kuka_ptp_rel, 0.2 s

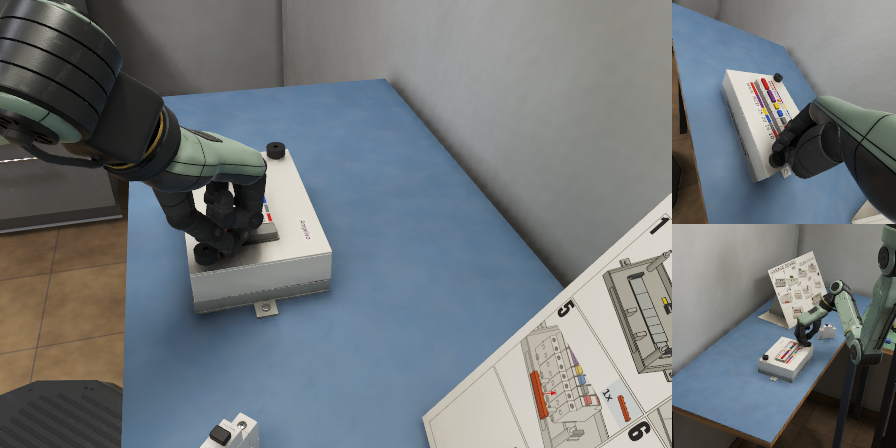R joints 99 9 104 40 -109 -76, 139 -424 82, 1 0 -100, 99 -14 1, 0, tips 9 64 139, 31 66 151, 8 70 152, -13 52 68. Torso joints 741. Base. Camera -196 -732 451, 71 35 -61, 46 -89 3

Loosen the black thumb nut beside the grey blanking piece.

PTP_REL {A1 0.06, A2 0.08, A3 0.08, A4 0.07, A5 -0.16, A6 0.08}
SET_thumb({thumb_x -2.0, thumb_y -12.6, thumb_z 6.3})
SET_index({index_x 2.2, index_y 10.9, index_z 5.4})
SET_middle({middle_x 0.9, middle_y 9.0, middle_z 4.8})
SET_ring({ring_x 0.0, ring_y -0.9, ring_z 2.6})
